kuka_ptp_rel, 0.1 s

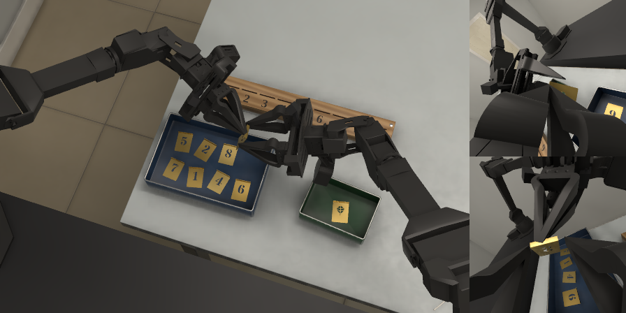R joints 36 30 95 -88 -64 -103, 378 -13 173, -22 95 -22, 93 14 -33, 45. L joints 36 38 75 79 77 10, 384 -1 190, -44 -86 -26, -36 43 -83, 0. Camera -56 -220 1297, 32 18 -93, 33 -94 -7

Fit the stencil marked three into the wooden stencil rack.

R: GRIP(26.6)
